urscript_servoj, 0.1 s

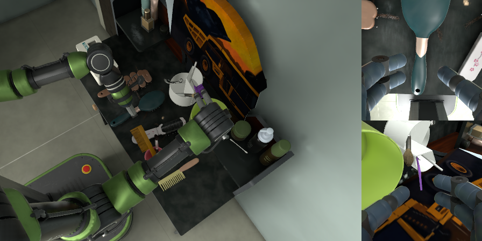R joints -1 7 100 5 -84 -81, 600 -102 202, 37 71 -60, -18 69 70, 28, tips 0 -23 146, 12 22 146, -12 22 146. L joints -15 -10 106 38 -81 98, 413 64 87, 14 -1 -99, -6 -100 0, 37, tips 0 28 146, 12 -26 146, -12 -26 146. Torso joints 693. Base. Camera 251 -350 1030, 28 27 -92, 82 -57 8
servoj([-0.0236, 0.1279, 1.7526, 0.0880, -1.4648, -1.4099]) # right
rq_move(198) # right
set_thumb([0.000, -0.023, 0.146]) # right
set_index([0.012, 0.022, 0.146]) # right
set_middle([-0.012, 0.022, 0.146]) # right
servoj([-0.2701, -0.1783, 1.8554, 0.6600, -1.4067, 1.7103]) # left
rq_move(181) # left
set_thumb([0.000, 0.028, 0.146]) # left
set_index([0.012, -0.026, 0.146]) # left
set_middle([-0.012, -0.026, 0.146]) # left
set_torso([0.693])
set_base([0.000, 0.000, 0.0000])

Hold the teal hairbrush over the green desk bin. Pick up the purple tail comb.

servoj([-0.0247, 0.1289, 1.7500, 0.0874, -1.4632, -1.4092]) # right
rq_move(197) # right
set_thumb([0.000, -0.024, 0.146]) # right
set_index([0.012, 0.022, 0.147]) # right
set_middle([-0.012, 0.022, 0.147]) # right
rq_move(180) # left
set_index([0.012, -0.027, 0.147]) # left
set_middle([-0.012, -0.027, 0.147]) # left
set_base([0.000, 0.000, 0.0003])
